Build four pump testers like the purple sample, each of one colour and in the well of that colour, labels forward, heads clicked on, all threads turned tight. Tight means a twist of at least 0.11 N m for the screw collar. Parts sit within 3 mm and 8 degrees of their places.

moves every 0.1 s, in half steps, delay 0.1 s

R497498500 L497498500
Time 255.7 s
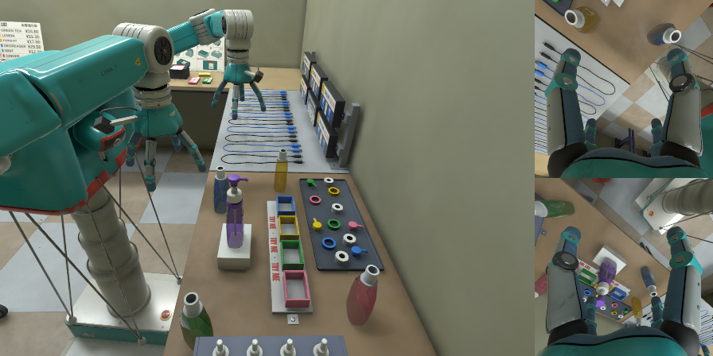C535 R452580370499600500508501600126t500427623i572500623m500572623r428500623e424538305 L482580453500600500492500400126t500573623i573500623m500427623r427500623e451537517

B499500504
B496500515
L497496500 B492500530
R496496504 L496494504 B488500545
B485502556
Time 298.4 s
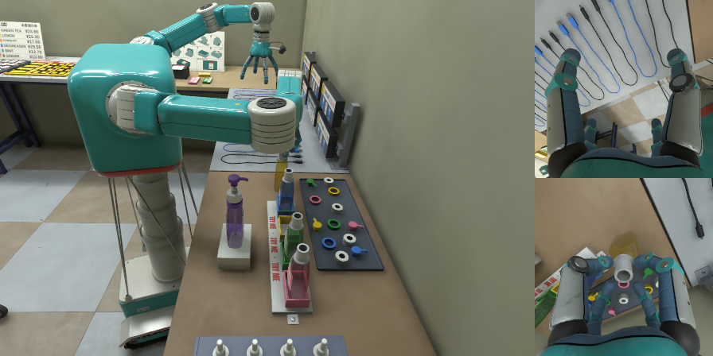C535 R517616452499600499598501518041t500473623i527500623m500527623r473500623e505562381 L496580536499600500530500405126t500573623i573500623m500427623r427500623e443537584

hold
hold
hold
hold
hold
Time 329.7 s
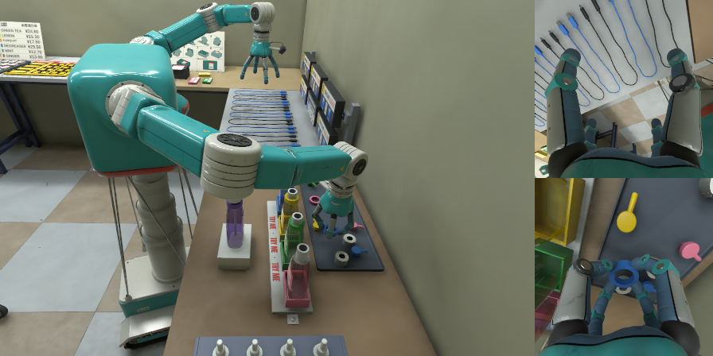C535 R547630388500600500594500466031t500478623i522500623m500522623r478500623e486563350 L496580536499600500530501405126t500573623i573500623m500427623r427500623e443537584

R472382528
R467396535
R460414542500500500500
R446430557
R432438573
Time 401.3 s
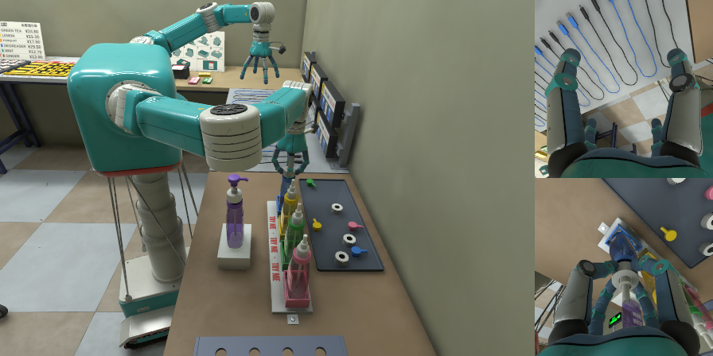C535 R519612418499600500487500401027t500482623i521500623m500522623r481500623e488555353 L496580536499600500530500405126t500573623i573500623m500427623r427500623e443537584

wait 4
Rt500507497i490500496m500490496r510500496
Rt500501500i499500500m500499500r501500500
Rt500499500i501500500m500501500r499500500
Rt500498500i502500500m500503500r498500500
Rt500497500i503500500m500504500r497500500
Rt500493500i506500500m500506500r494500500
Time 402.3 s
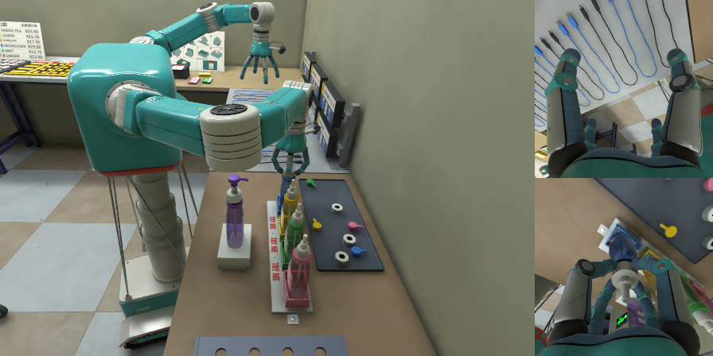C535 R519613418499600500486499401033t500479624i524500623m500525623r478500623e488555353 L496580536499600500530500405126t500573623i573500623m500427623r427500623e443537584

Ri505500500m500503500
Ri502500500m500501500
Rm500499500
hold
R499498501500482500500e499494499
R499498501500452500500
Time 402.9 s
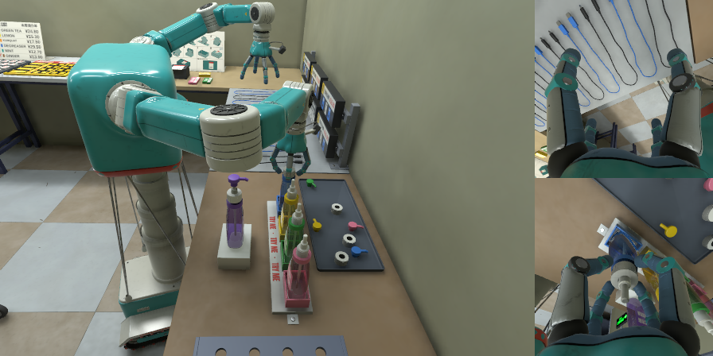C535 R519613418499600500488500401042t500473624i527500623m500527623r473500624e488554354 L496580536499600500530500405126t500573623i573500623m500427623r427500623e443537584

R499496499500426500500
R499496499500406500500
R499498499500396500500
R497498500500392500500
R497496500500392500500
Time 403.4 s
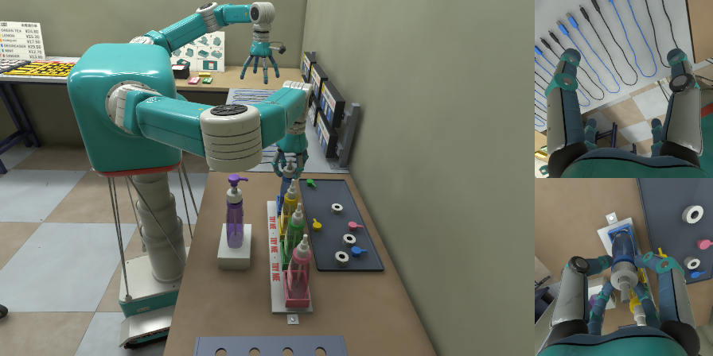C535 R519613418499600500563500422041t500473624i527500623m500527623r473500624e488555353 L496580536499600500530500405126t500573623i573500623m500427623r427500623e443537584

R497496500500392500500e499498499
R500498500500392500500
R500496500500392500500
R497496500500392500500
R497498500500392500500
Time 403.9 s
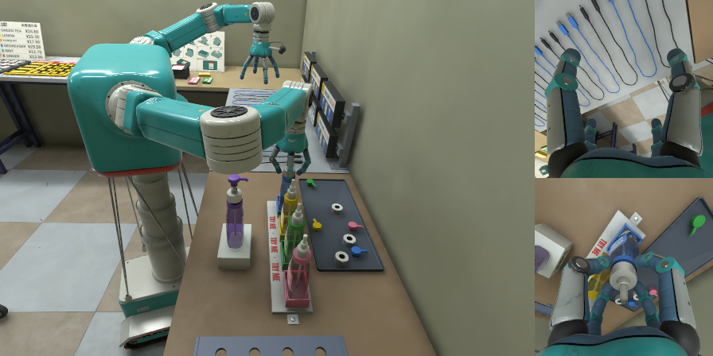C535 R519612418499600500599501512041t500473624i527500623m500527623r473500624e488556353 L496580536499600500530500405126t500573623i573500623m500427623r427500623e443537584

R499498499500398500500
R499496499500412500500
R499496499500438500500e499496499
R497498500500472500500
hold
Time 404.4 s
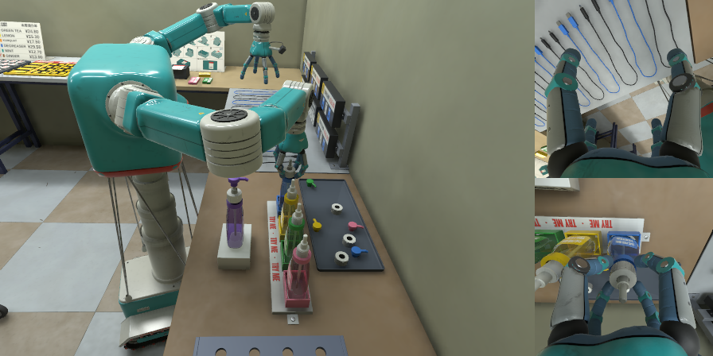C535 R519612418499600500563501578041t500473624i527500623m500527623r473500624e488556353 L496580536499600500530500405126t500573623i573500623m500427623r427500623e443537584

hold
hold
Rt500506500i495500500m500495500r506500500
hold
Rt500506500i495500500m500495500r506500500
Rt500506500i494500500m500495500r506500500
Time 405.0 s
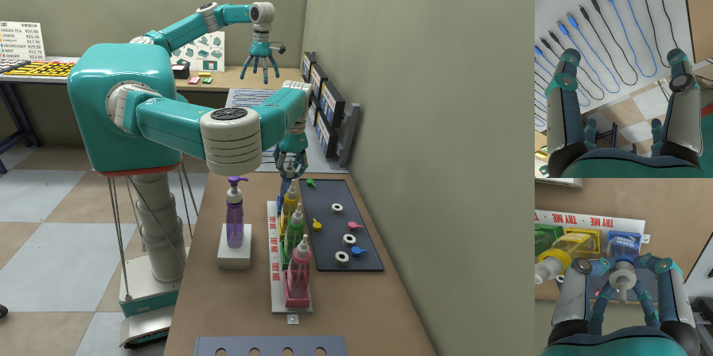C535 R519612418499600500562501578033t500477624i524500623m500524623r477500624e488556353 L496580536499600500530500405126t500573623i573500623m500427623r427500623e443537584

Rt500506500i495500500m500495500r506500500
Rt500502499i498500499m500498499r503500499
Rt500507496i491500496m500491496r511500495
Rt500512494i484500492m500483492r518500491
Rt500515492i479500489m500479489r522500488
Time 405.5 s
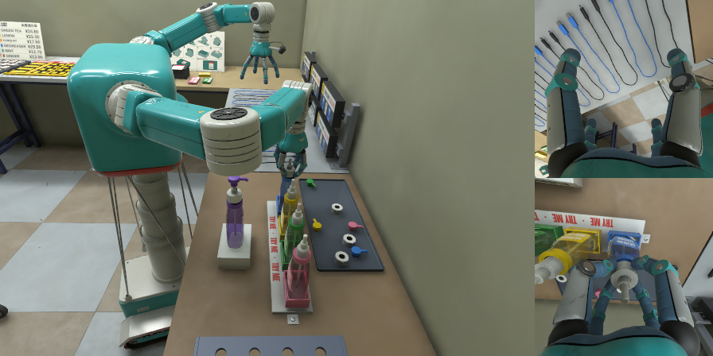C535 R519612418499600500563501578028t500480624i521500623m500522623r479500624e488556353 L496580536499600500530500405126t500573623i573500623m500427623r427500623e443537584

Ri480500490m500480490r521500489
R500496500500516500500
R500496500500544500500t500514493
R499498499500572500500
R497498500500590500500
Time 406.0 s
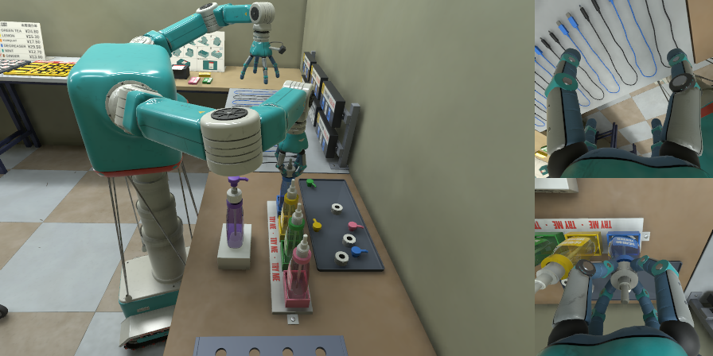C535 R519612418499600500579501562027t500481623i520500623m500521623r480500623e488556353 L496580536499600500530500405126t500573623i573500623m500427623r427500623e443537584

R497498500500598500500
R499498499500602500500
R499498499500604500500e500492503
R499498499500604500500
R497498500500596500500
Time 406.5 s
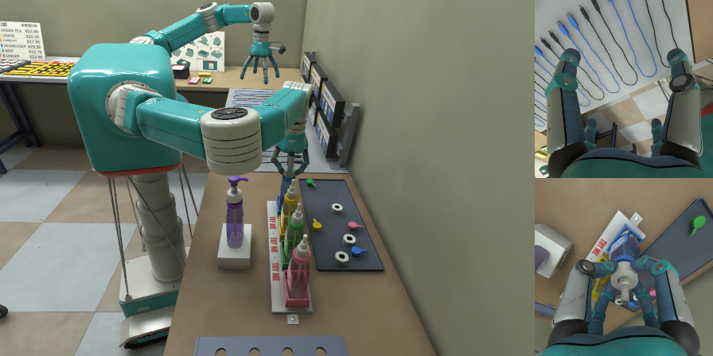C535 R519613418499600500596501473027t500481623i520500623m500521623r480500623e488555353 L496580536499600500530500405126t500573623i573500623m500427623r427500623e443537584

R497498500500584500500
R499498499499560499500
R500498500499530499500
hold
hold
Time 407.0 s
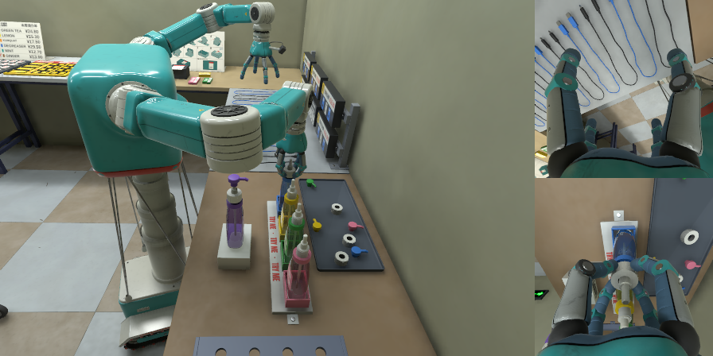C535 R519613418499600499570500428027t500481623i521500623m500521623r480500623e488555354 L496580536499600500530500405126t500573623i573500623m500427623r427500623e443537584

hold
hold
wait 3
R500498500500486500500
R500498500500468500500
R500498500500462500500
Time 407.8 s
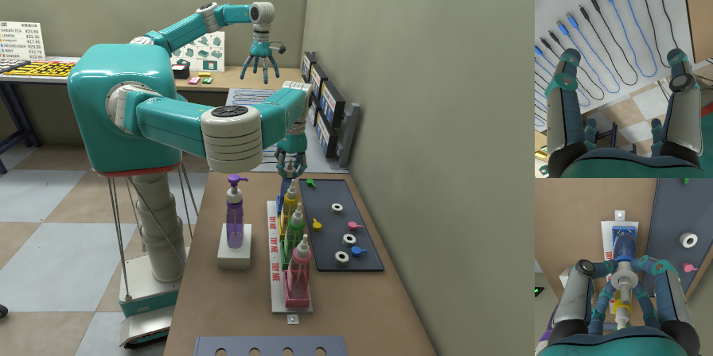C535 R520613418499600499578500438027t500481623i520500623m500521623r480500623e488556354 L496580536499600500530500405126t500573623i573500623m500427623r427500623e443537584

R499498499500462500500
R497498500500476500500
hold
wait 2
Rt500507497i490500496m500490496r511500495
Rt500499500i499500500m500499500r501500500
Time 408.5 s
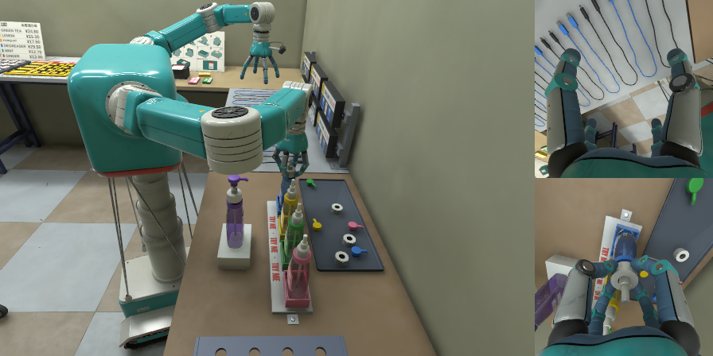C535 R520613418500600499588500453030t500479623i522500623m500522623r479500624e488556354 L496580536499600500530500405126t500573623i573500623m500427623r427500623e443537584

Rt500498500i501500500m500501500r499500500
Rt500498500i503500500m500502500r498500500
Rt500497500i503500500m500503500r497500500
Rt500492500i508500500m500508500r491500500
Ri506500500r492500500
Rm500504500r495500500
hold
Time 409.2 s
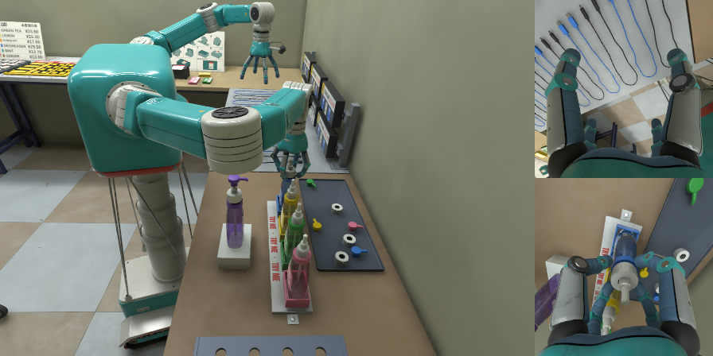C535 R520613418499600499588500453046t500471623i529500623m500530623r471500624e488556354 L496580536499600500530500405126t500573623i573500623m500427623r427500623e443537584

hold
R499480499
R499452499501498499500
R500432500501492499500
R501430501500482500500e498474504
R524442503500474500500e508480515
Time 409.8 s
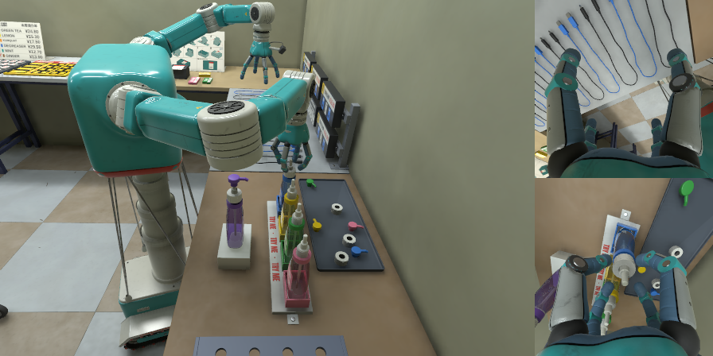C535 R520603418500600500590500457046t500470623i529500623m500530623r471500624e488552354 L496580536499600500530500405126t500573623i573500623m500427623r427500623e443537584

R556464505500468500500e523498528
R576490506499466501500e532508538
R582508507499466501500
R575532505500464500500
R564562504501460499500
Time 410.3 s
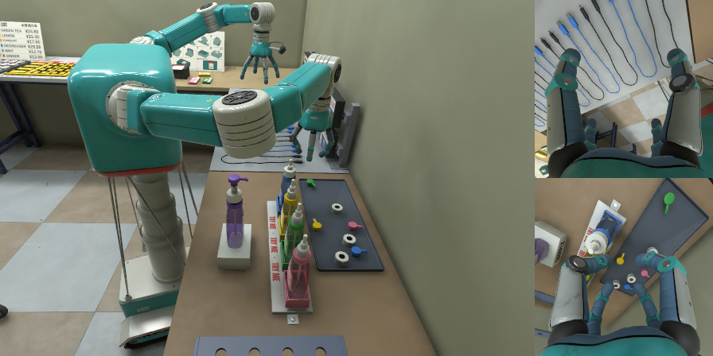C535 R537598420499600500599501486046t500470623i529500623m500530623r471500624e495554363 L496580536499600500530500405126t500573623i573500623m500427623r427500623e443537584

R558584504500456497500
R559596506500454497500
R559598506499452499500
R558598504499452499500
R549584504501458499500
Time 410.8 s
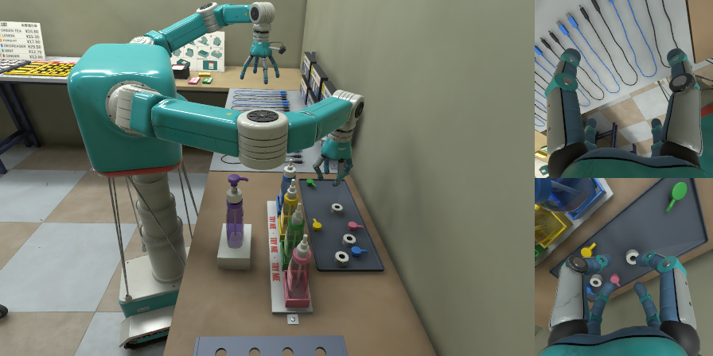C535 R554623421499600500596501528046t500470623i529500623m500530623r471500624e502568374 L496580536499600500530500405126t500573623i573500623m500427623r427500623e443537584

R535562503501470499500
R520532501500482497500
R507510499499492499500
R500498500
hold
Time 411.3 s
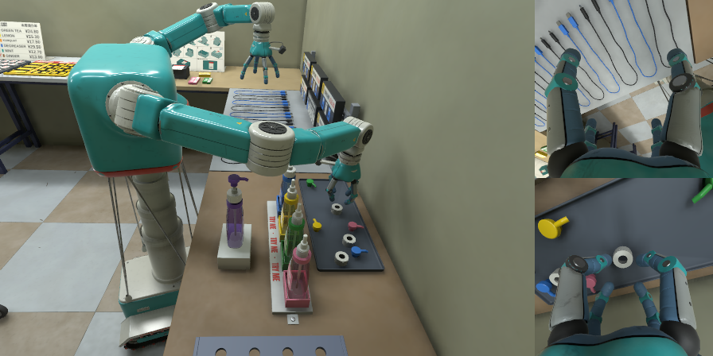C535 R562636422499600500588501547046t500470623i529500623m500530623r471500624e504573379 L496580536499600500530500405126t500573623i573500623m500427623r427500623e443537584

hold
hold
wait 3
R497516497
R497536497
R496542498
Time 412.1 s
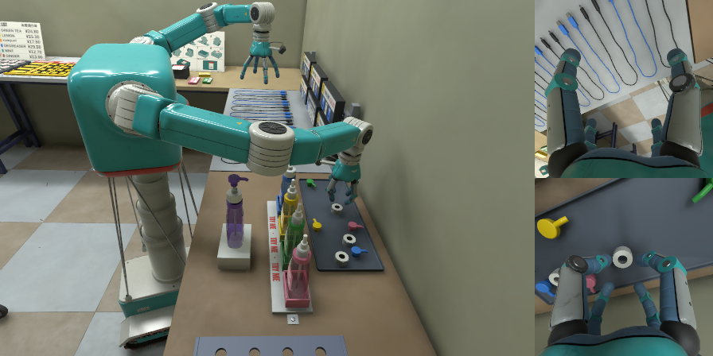C535 R561638422499600500588500547046t500470623i529500623m500530623r471500624e504575379 L496580536499600500530500405126t500573623i573500623m500427623r427500623e443537584

R497538500
R499532501e502512509
R499526499
R499514499
hold
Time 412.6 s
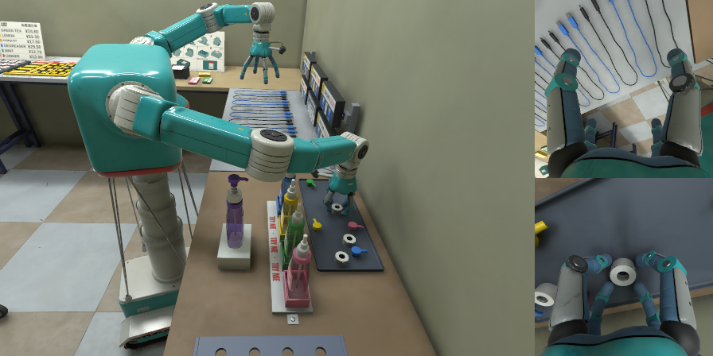C535 R561648422499600500588500547046t500470623i529500623m500530623r471500624e504579381 L496580536499600500530500405126t500573623i573500623m500427623r427500623e443537584

hold
hold
Rt500505500i495500500m500495500r506500500
hold
Rt500505500i495500500m500495500r506500499
Rt500505500i495500500m500495500r507500499
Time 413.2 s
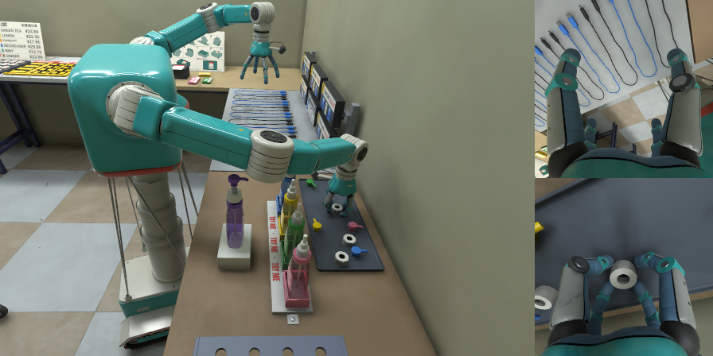C535 R561648422499600500588500547038t500474623i526500623m500526623r475500624e504579381 L496580536499600500530500405126t500573623i573500623m500427623r427500623e443537584

Rt500505500i495500500m500495500r506500500
Rt500505500i495500500m500495500r505500500
Rt500501500i499500500m500495500r500500499
Rt500510496i485500494m500486494r515500493
Rt500520489i472500484m500473484r528500483
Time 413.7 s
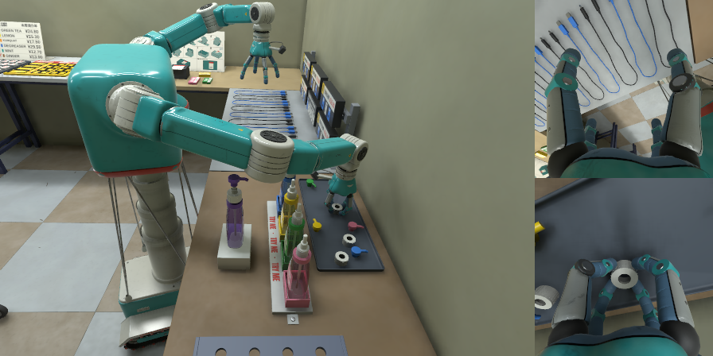C535 R561648422499600500588500547030t500478624i523500624m500522624r479500623e504579381 L496580536499600500530500405126t500573623i573500623m500427623r427500623e443537584

Rt500527483i463500474m500465474r536500474
R496482498500492500500m500466475r535500475
R493458495500478500500t500525484i465500475m500466476r534500476
R488434492500452500500
R479418486500420500500
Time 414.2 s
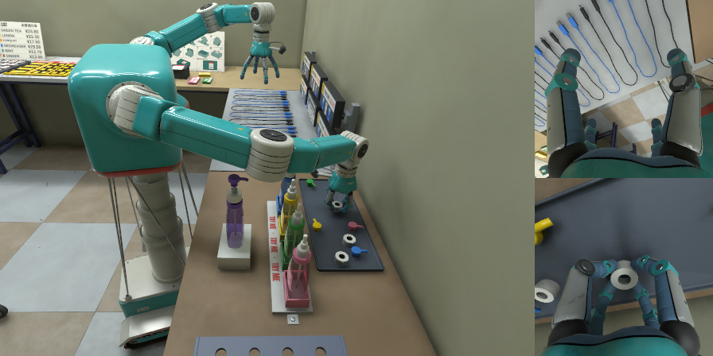C535 R560643421499600500582500557026t500480623i521500623m500520622r481500622e503575378 L496580536499600500530500405126t500573623i573500623m500427623r427500623e443537584

R473412482500400500500
R467412479500394500500e484452458
R466414477500392500500e482450460
R462418473500392500500
R455422471499394501500
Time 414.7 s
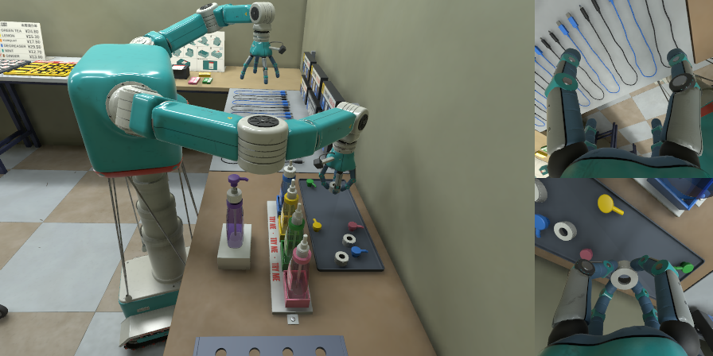C535 R552620416500600500500500600026t500480623i520500623m500520622r481500622e498563366 L496580536499600500530500405126t500573623i573500623m500427623r427500623e443538584

R452422468500394500500
R448428466500392500500
R445434464499392501500e461466454
R440440460499392501500e455462454
R437442457500392500500
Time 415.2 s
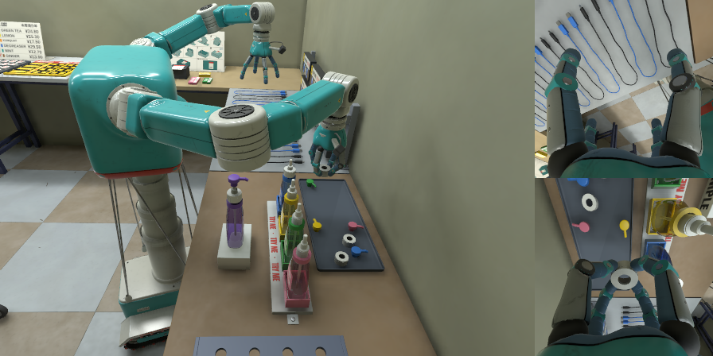C535 R539601407500600500416500554026t500480623i520500623m500520622r481500622e487553353 L496580536499600500530500405126t500573623i573500623m500427623r427500623e443537584

R434448457500392500500
R435454456500396500500
R442464461499412501500
R457474471499436501500
R475484485501462501500
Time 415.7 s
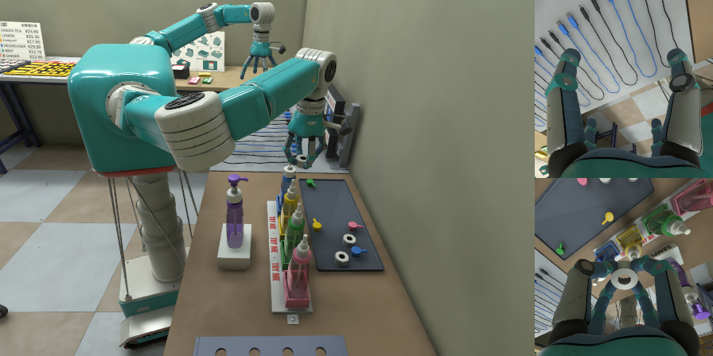C535 R522589396500600500406500466026t500480623i520500623m500520622r481500622e473547343 L496580536499600500530500405126t500573623i573500623m500427623r427500623e443537584

R489494494501484501500
hold
R500498500
hold
hold
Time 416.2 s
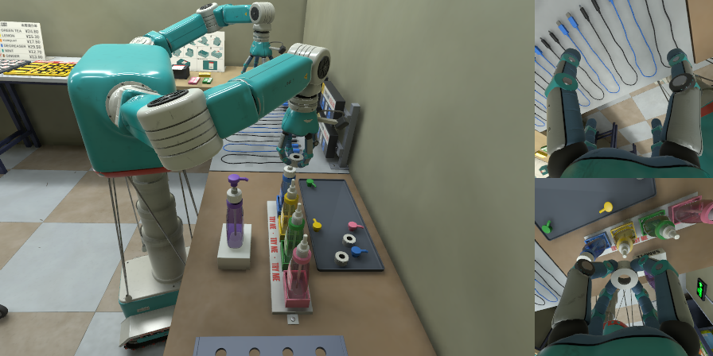C535 R520588394499600500410499455026t500480623i520500623m500520622r481500622e472547342 L496580536499600500530500405126t500573623i573500623m500427623r427500623e443537584

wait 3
R499526499499488499500
R497554497499478499500
R496570498500472500500
R497572500500470500500
R499558501500478500500
